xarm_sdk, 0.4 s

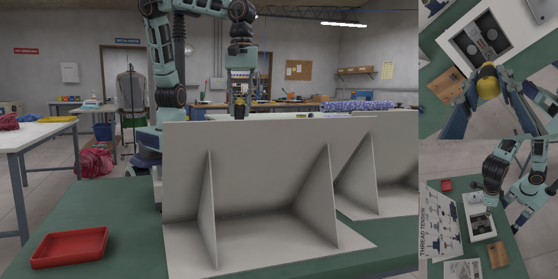R 450 -38 254, 0 0 -100, -76 -64 0, 31. Base. Camera 960 -654 318, -71 68 -20, 69 72 0
arm.set_servo_cartesian([449.9, -38.2, 253.5, -180.0, 0.1, -49.9])
arm.set_gripper_position(189)
base.move(0.0, 0.0, 0.0)

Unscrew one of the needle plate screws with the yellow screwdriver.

arm.set_servo_cartesian([450.4, -39.5, 253.2, -180.0, -0.1, -105.0])
arm.set_gripper_position(1)
base.move(-0.1, 0.0, 0.0)
